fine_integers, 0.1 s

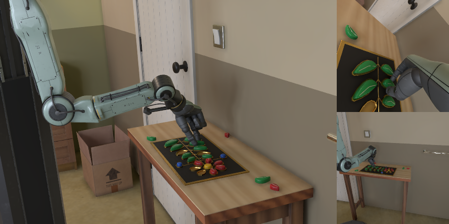R 375 412 28, 33 10 -94, -28 96 1, 9, tips 20 36 149, 21 76 151, 9 52 81, -14 50 72. Base. Camera 1219 -773 575, -60 74 -29, 79 61 -7
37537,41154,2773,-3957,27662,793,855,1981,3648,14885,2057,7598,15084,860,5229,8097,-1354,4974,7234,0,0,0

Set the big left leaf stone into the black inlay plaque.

37540,41163,2364,-3954,27649,816,0,1991,4170,14758,2129,7046,14949,856,5234,8118,-1357,4971,7245,9,-1,1
